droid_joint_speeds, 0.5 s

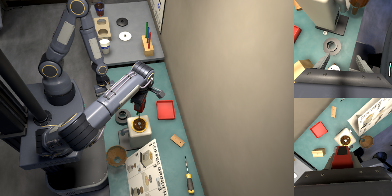R joints 2 29 38 86 -33 85 -104, 456 -102 390, -1 0 -100, -57 -82 0, 42. L joints -2 34 6 138 28 3 79, 314 68 148, 9 -43 -90, -98 -19 0, 84. Torso joints 576. Base. Camera 338 -600 1281, 15 50 -85, 98 -20 5

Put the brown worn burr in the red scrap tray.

[0.19, -0.39, -0.08, 0.24, 0.21, -0.03, 0.34, 0.71, -0.01, 0.01, 0.18, -0.33, 0.05, 0.32, 0.00, 0.24, 0.000, 0.000, 0.000, 0.000]
